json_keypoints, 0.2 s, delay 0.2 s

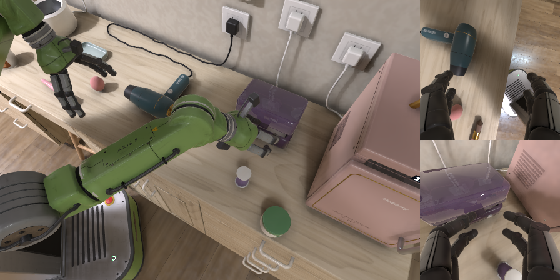R 733 -36 94, 69 14 -71, 36 -92 17, 47, tips 18 -32 147, 18 32 146, -18 31 147, -18 -31 147. L 339 180 143, 29 -25 -92, -56 -82 5, 126, tips 18 74 147, 18 -74 147, -18 -74 147, -18 74 147. Camera 533 -324 653, 11 48 -87, 97 -26 -2
{"right": {"points": [650.2, -52.5, 179.7, 720.6, -5.1, 88.4, 744.6, -67.1, 99.6], "thumb": [18.4, -31.5, 146.5], "index": [18.4, 31.9, 146.3], "middle": [-18.4, 31.5, 146.8], "ring": [-18.4, -31.4, 146.8]}, "left": {"points": [304.2, 210.4, 254.3, 297.7, 120.1, 146.8, 380.1, 240.6, 139.9], "thumb": [18.4, 74.0, 146.6], "index": [18.4, -74.1, 146.5], "middle": [-18.4, -74.1, 146.5], "ring": [-18.4, 74.1, 146.5]}}

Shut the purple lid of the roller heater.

{"right": {"points": [646.5, -56.7, 157.2, 717.4, -9.0, 66.5, 741.3, -71.0, 77.5], "thumb": [18.3, -31.0, 146.6], "index": [18.4, 32.6, 146.3], "middle": [-18.4, 31.6, 146.8], "ring": [-18.4, -31.6, 146.8]}, "left": {"points": [304.1, 210.3, 254.3, 297.7, 120.1, 146.8, 380.1, 240.5, 140.1]}}
